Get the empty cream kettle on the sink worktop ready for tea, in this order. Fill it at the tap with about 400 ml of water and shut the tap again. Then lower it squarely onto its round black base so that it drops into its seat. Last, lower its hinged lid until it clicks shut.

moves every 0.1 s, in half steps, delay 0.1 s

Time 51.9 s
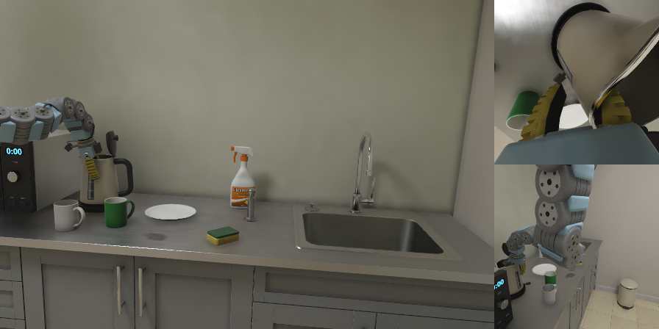C511 R350596653520596520488483598042e329537584

R493474498496500501500
R489452497494500500500
R486434493491500498500
R487420491492500500500e518456514
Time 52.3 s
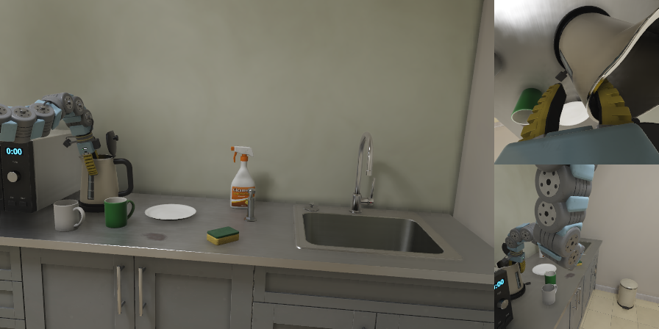C511 R348590652520596517488485598042e330534585

R493416481e527446501
R506422467503502503500e537440467
R522432457512504507500e543442435
R534438450518502512500e543458418
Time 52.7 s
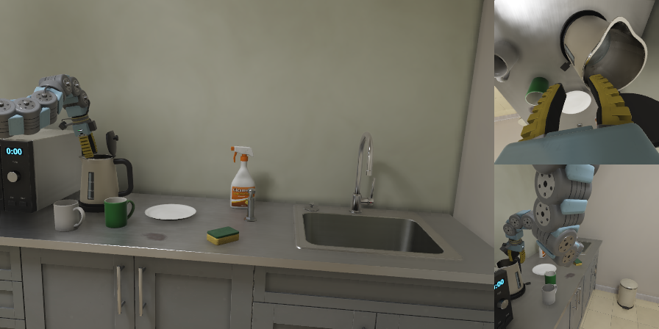C511 R347572648520597516489486598042e335523582

R545436453521502515500e543468420
R559442472516500521500
R571452504511496524500
R570464523504496524500
